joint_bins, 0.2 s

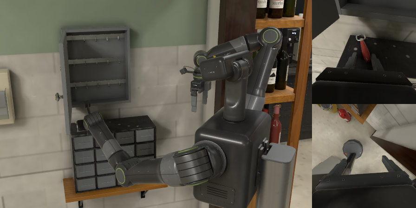R joints 14 147 130 -34 70 -155, 310 -323 1389, 0 0 -100, 0 -100 0, 110. L joints 64 -10 58 -159 60 -19, 774 -104 1268, 65 -58 -49, -67 -75 -1, 44. Torso joints 893. Camera -298 1191 1962, 45 -83 -33, -88 -48 0

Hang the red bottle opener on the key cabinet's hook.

128 128 128 128 128 128 255 128 128 128 128 128 128 103 128
